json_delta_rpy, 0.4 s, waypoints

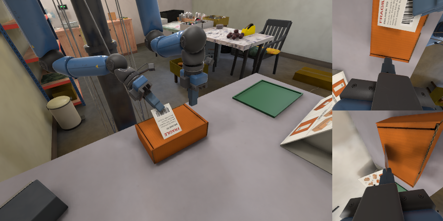R 459 61 152, 70 35 -63, -67 0 -75, 0. L 491 189 143, 3 -1 -100, -100 0 -3, 0. Base. Camera 884 -120 495, -71 34 -61, 49 87 -9

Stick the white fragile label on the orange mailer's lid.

{"right": {"position": {"x": -19.4, "y": -0.2, "z": -36.1}, "rotation": {"roll": 0.0, "pitch": 0.0, "yaw": 0.1}}, "left": {"position": {"x": 13.9, "y": -57.1, "z": -9.4}, "rotation": {"roll": 0.1, "pitch": 0.0, "yaw": 0.0}}, "base": {"forward": 0.0, "left": -0.3, "turn_left": 0.0}}
